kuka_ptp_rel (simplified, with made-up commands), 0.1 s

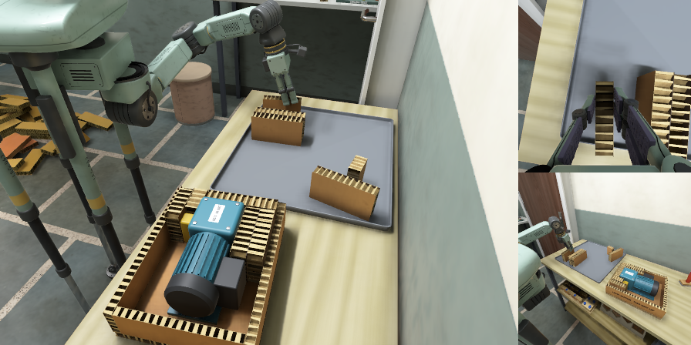R joints -77 100 63 114 80 95 -35, 682 125 993, 32 -3 -95, -10 -99 -1, 28. Torso joints 597. Base. Camera 630 -869 1490, -4 77 -63, 100 4 0

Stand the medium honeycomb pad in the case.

PTP_REL {A1 0.07, A2 0.25, A3 -0.27, A4 -0.28, A5 -0.28, A6 0.19, A7 0.08}
GRIP(22.6)
